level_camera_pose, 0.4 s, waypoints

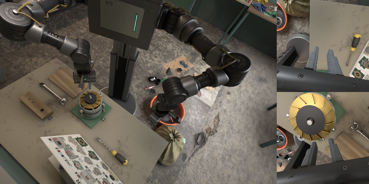R -157 789 540, 0 100 -1, -97 0 -26, 29. L 219 741 335, -1 100 0, -68 -1 -73, 22. Base. Camera 973, 15 81 56, 98 -18 0
R461697385500600499403500474029 L555685334499600500432499427022 B500500500

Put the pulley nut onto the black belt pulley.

R449709404500600500404500472029
